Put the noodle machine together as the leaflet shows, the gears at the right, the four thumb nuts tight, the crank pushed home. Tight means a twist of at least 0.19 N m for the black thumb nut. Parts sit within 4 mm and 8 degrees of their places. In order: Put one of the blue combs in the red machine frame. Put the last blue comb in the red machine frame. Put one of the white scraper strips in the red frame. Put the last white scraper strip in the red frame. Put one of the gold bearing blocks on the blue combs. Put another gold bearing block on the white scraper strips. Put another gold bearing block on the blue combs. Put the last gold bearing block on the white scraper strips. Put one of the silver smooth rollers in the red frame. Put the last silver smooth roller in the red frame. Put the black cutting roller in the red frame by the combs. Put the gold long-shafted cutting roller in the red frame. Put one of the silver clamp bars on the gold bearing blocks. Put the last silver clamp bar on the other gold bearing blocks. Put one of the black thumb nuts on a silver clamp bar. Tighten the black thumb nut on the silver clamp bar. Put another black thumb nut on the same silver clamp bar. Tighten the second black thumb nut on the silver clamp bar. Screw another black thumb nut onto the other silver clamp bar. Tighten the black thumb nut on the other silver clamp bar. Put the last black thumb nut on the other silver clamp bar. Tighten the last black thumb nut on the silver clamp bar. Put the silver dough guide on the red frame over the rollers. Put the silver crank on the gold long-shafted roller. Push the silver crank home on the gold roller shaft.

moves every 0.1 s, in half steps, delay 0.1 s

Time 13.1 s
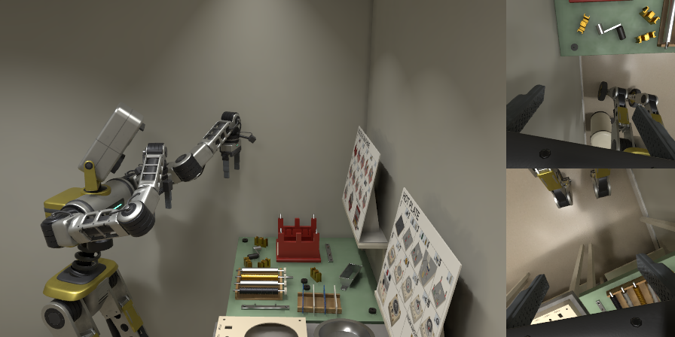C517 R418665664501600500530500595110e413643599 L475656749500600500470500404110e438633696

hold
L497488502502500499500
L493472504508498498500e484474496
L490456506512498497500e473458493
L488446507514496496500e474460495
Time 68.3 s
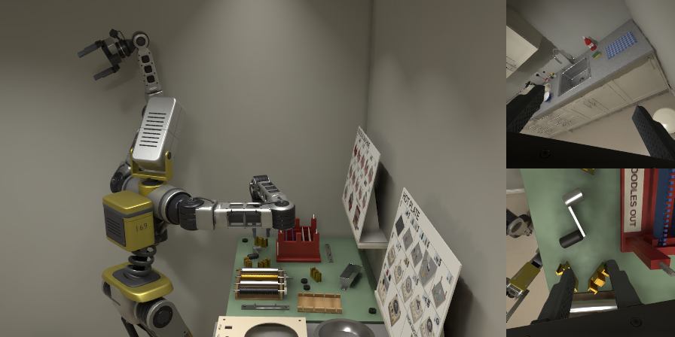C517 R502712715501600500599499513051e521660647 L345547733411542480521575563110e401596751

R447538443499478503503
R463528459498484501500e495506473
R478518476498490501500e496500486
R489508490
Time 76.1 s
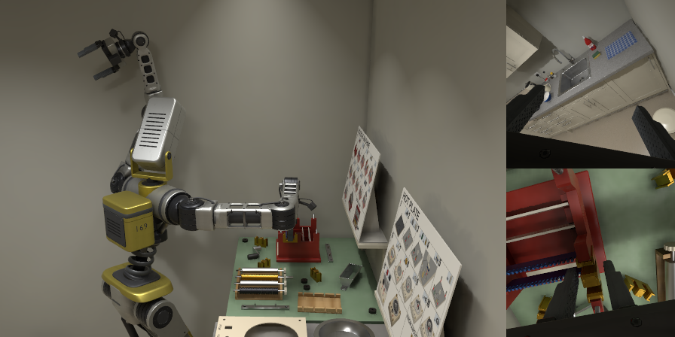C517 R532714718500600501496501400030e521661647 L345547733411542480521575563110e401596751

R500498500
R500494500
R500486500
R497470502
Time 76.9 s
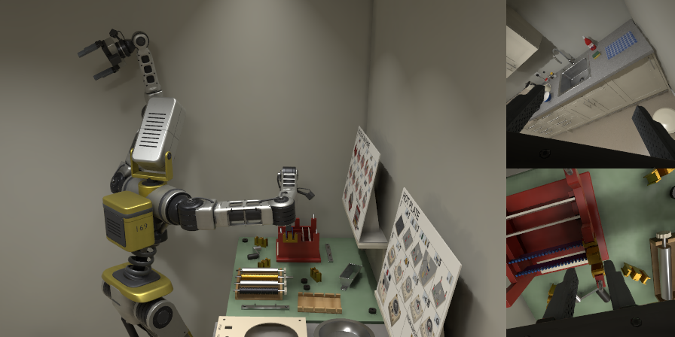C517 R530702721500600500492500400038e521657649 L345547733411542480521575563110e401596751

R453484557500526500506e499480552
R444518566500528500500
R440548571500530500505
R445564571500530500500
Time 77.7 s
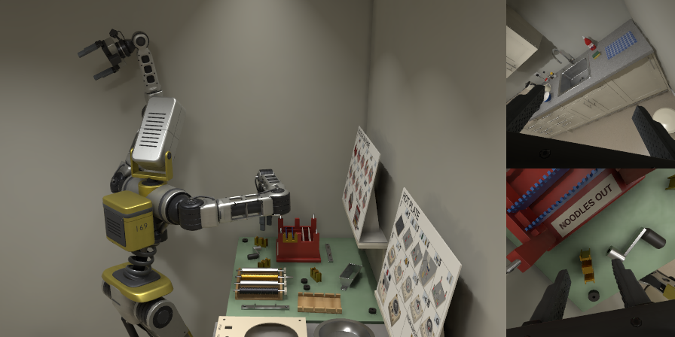C517 R508716749500600499455500411052e518659676 L345547733411542480521575563110e401596751

R483524522501508502500
R494510509
hold
hold
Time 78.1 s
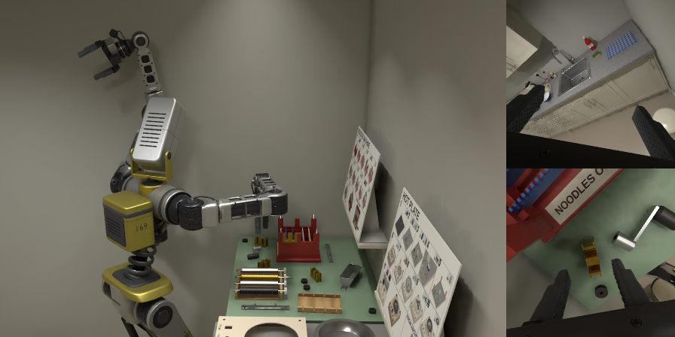C517 R505720753500600500450500413052e516662682 L345547733411542480521575563110e401596751

R500500500
R500502500500500500492
R499508498
R497516499499500498484
R497530499
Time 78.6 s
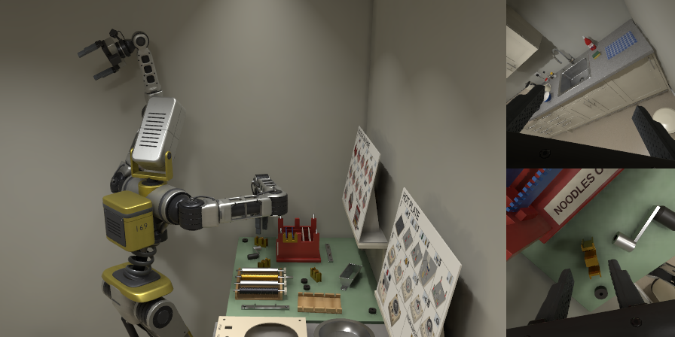C517 R505722753500600500450500413034e516663682 L345547733411542480521575563110e401596751

R497542502
R500544500
R500540500
R500532500
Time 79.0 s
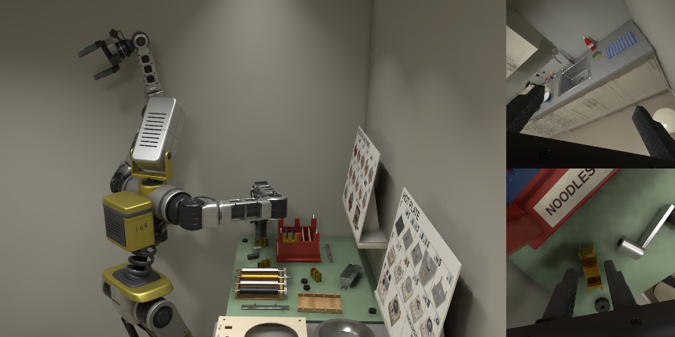C517 R504730753500600499450500413034e516666682 L345547733411542480521575563110e401596751

R500520500
hold
R499502498
R500500500500500500466
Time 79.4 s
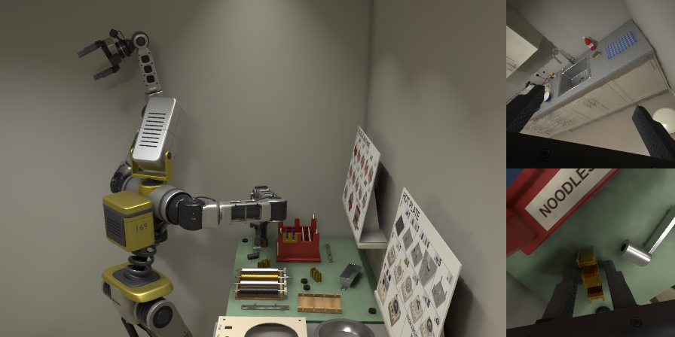C517 R504734753500600499450500413034e516669683 L345547733411542480521575563110e401596751

hold
R500500500
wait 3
R499492498
R502482496
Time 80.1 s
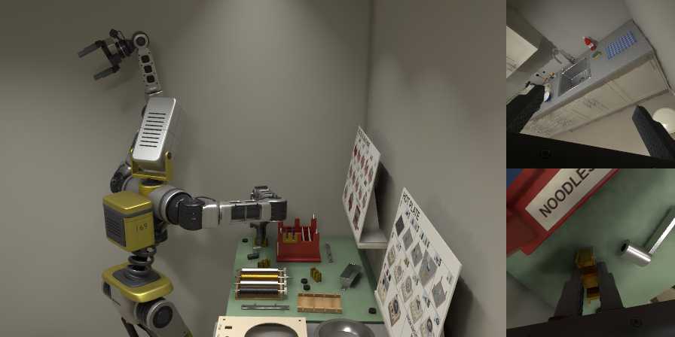C517 R504734753500600500450500413017e516669683 L345547733411542480521575563110e401596751

R513462490503496501500
R525444480503492501500
R540424466500486500500
R552414455498480501500
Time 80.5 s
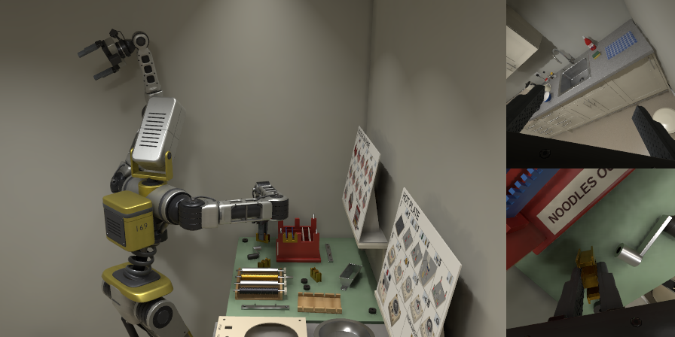C517 R507726750500600501453501412017e517665679 L345547733411542480521575563110e401596751

R565416445500476500500
R575426438500474500500
R585440437500476500500e507470438
R592452435500476500500
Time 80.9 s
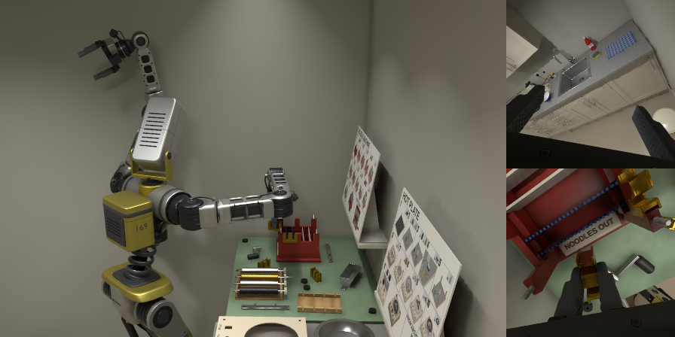C517 R521709738500600500469500405017e520658666 L345547733411542480521575563110e401596751

R595464433499474498500
R592474435499474498500
R575488446502478499500
R553498461502484499500
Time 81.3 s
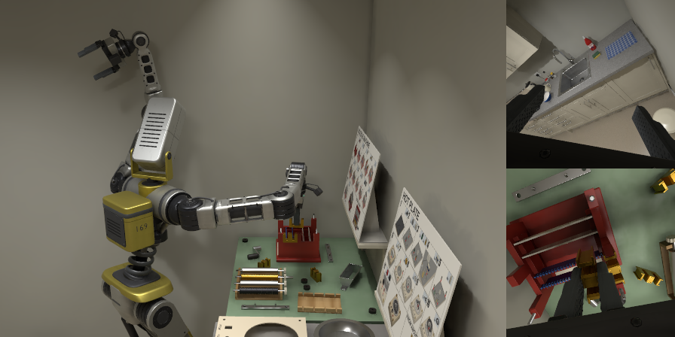C517 R541700723500600500487500401017e521655655 L345547733411542480521575563110e401596751

R530506480499490498500
R512508493
R503506498
R500502500500500500500
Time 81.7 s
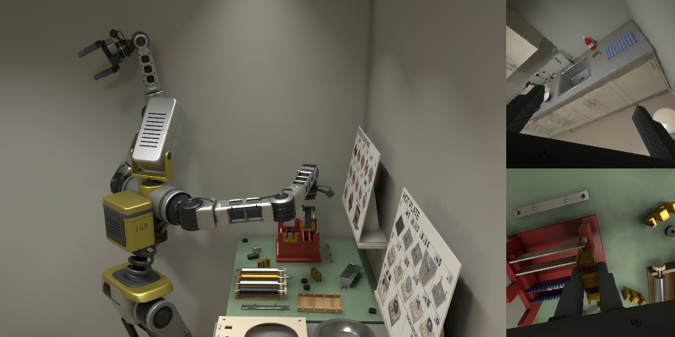C517 R549701718500600500496500400017e521655652 L345547733411542480521575563110e401596751

hold
hold
hold
R500502500
R502504499
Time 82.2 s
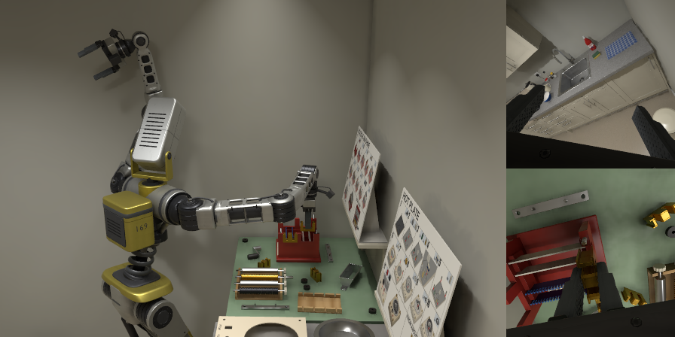C517 R549702718500600500496500400017e521655652 L345547733411542480521575563110e401596751

R502506499
R500508500
R500510500
R500510500
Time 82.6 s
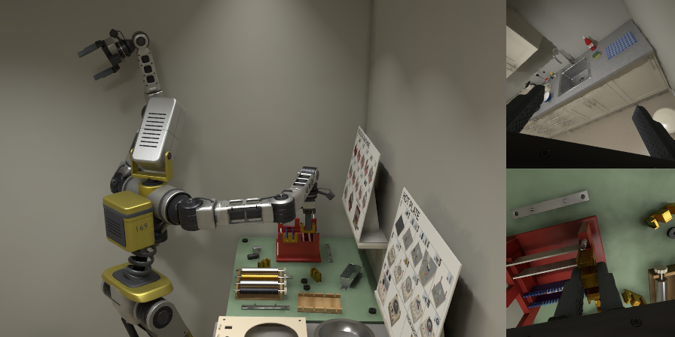C517 R549703718500600500496500400017e521656652 L345547733411542480521575563110e401596751

R500508500
R500508500
R500510500
R500512500
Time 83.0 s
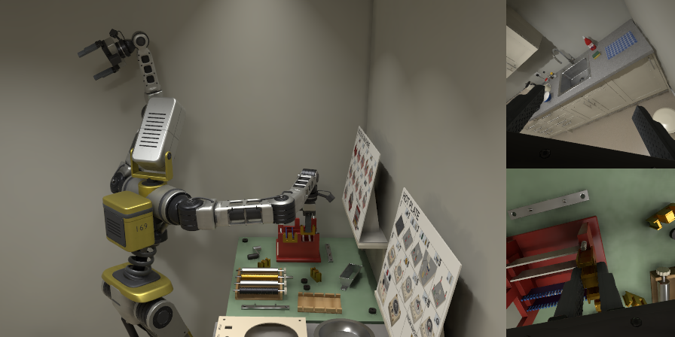C517 R549706718500600500496500400017e521657652 L345547733411542480521575563110e401596751

R500510500
R500510500
R500510500
R500510500
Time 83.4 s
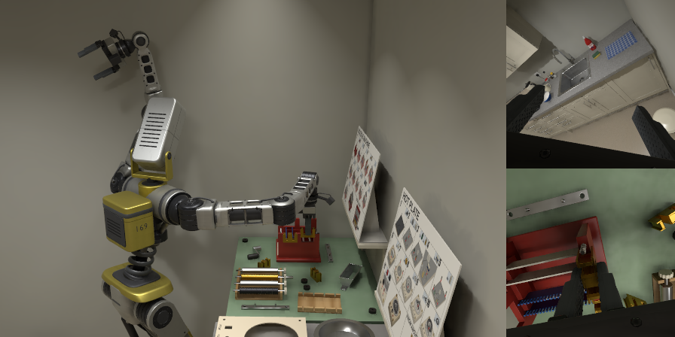C517 R549708718500600500496500400017e521658651 L345547733411542480521575563110e401596751

R500508500
R499510498
R499510498
R500510500
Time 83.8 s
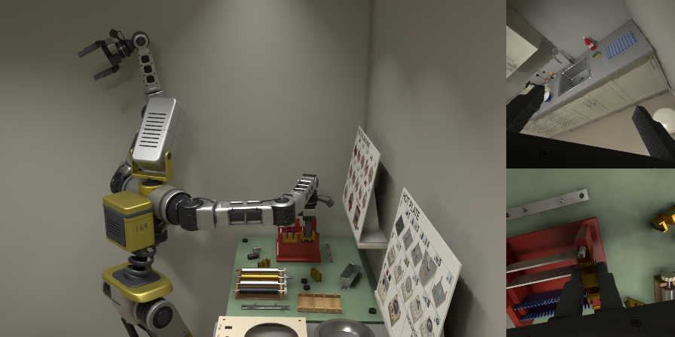C517 R549711718500600500496500400017e521659651 L345547733411542480521575563110e401596751

R500510500
R500508500
R500506500
R500504500
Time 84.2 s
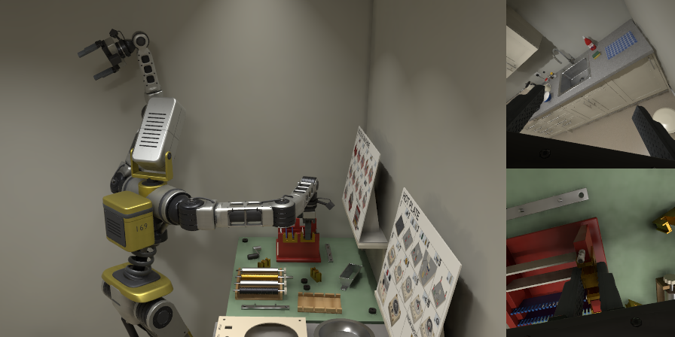C517 R549713718500600500496500400017e521660651 L345547733411542480521575563110e401596751

R500502500
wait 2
R500502500501500502514
R500502500501500502513
hold
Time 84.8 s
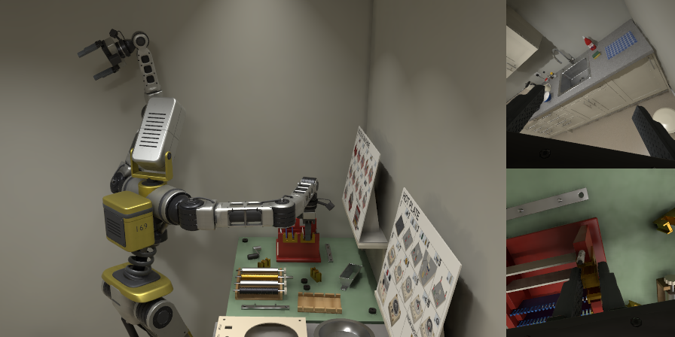C517 R549714718500600500496500400031e521660651 L345547733411542480521575563110e401596751

hold
R500496500
R500490500
R500480500500498500500
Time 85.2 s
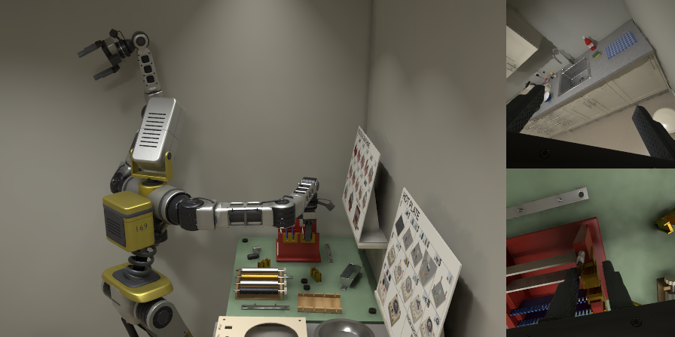C517 R549713718500600500496500400030e521660651 L345547733411542480521575563110e401596751

R501466497500494500500
R502458492500486500500
R503460482499474498500
R504470472500458500505
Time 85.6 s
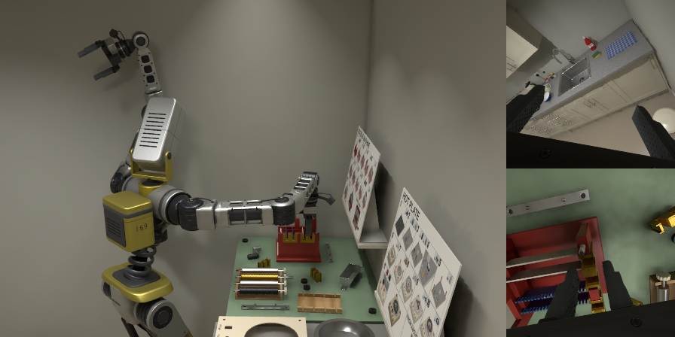C517 R550707717499600500501500400030e521658651 L345547733411542480521575563110e401596751

R506484464500446500500
R507496458500438500503
R506504456500434500500
R506512456502434499503e493498462
